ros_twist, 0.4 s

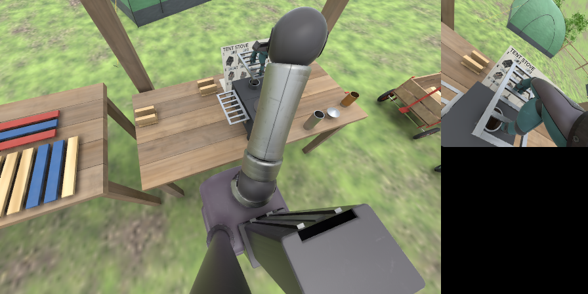R 612 -275 291, 0 0 -100, 100 1 0, 74, tips 16 3 124, 24 92 125, 6 92 125, -10 43 56, -22 42 51. Base. Camera 1 133 801, 41 -14 -90, -32 -95 0

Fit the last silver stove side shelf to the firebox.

twist: {linear: {x: -0.158, y: -0.176, z: -0.029}, angular: {x: 0.00, y: 0.00, z: 0.00}}
gripper: {position: 0.059}
thumb: {thumb_x: 0.000, thumb_y: 0.000, thumb_z: 0.000}
index: {index_x: 0.000, index_y: 0.000, index_z: 0.000}
middle: {middle_x: 0.000, middle_y: 0.000, middle_z: 0.000}
ring: {ring_x: 0.000, ring_y: 0.000, ring_z: 0.000}
little: {little_x: 0.000, little_y: 0.000, little_z: 0.000}
cmd_vel: {linear: {x: 0.000, y: 0.000}, angular: {z: 0.000}}
